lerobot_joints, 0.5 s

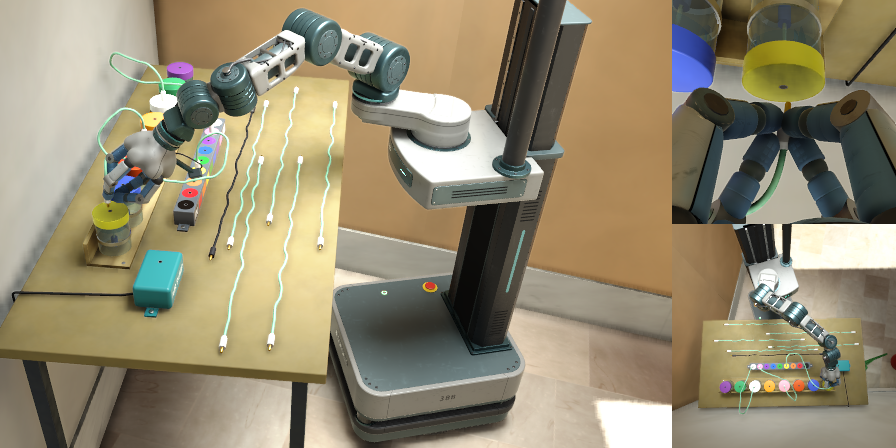R joints 25 -59 53 59 29 30 -30, 817 169 152, 65 -6 -75, 58 68 45, 13, tips 0 -14 155, 10 0 154, 0 18 157, -18 0 156. Torso joints 582. Base. Camera 729 1456 1049, -22 -76 -61, -97 23 6
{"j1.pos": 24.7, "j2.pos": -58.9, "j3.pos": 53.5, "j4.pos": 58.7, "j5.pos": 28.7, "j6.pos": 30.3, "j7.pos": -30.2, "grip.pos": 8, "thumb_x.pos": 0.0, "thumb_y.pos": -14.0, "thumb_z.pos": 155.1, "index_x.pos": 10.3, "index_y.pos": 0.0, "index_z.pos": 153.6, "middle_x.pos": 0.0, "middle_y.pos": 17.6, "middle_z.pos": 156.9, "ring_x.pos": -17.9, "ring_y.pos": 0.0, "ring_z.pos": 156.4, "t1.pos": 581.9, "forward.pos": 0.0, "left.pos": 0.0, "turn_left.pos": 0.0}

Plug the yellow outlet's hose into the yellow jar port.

{"j1.pos": 22.5, "j2.pos": -57.8, "j3.pos": 54.5, "j4.pos": 58.5, "j5.pos": 32.4, "j6.pos": 30.3, "j7.pos": -32.6, "grip.pos": 0, "thumb_x.pos": 0.0, "thumb_y.pos": -13.0, "thumb_z.pos": 154.2, "index_x.pos": 8.2, "index_y.pos": 0.0, "index_z.pos": 152.8, "middle_x.pos": 0.0, "middle_y.pos": 9.0, "middle_z.pos": 153.2, "ring_x.pos": -9.9, "ring_y.pos": 0.0, "ring_z.pos": 152.8, "t1.pos": 581.9, "forward.pos": 0.1, "left.pos": 0.0, "turn_left.pos": 0.0}
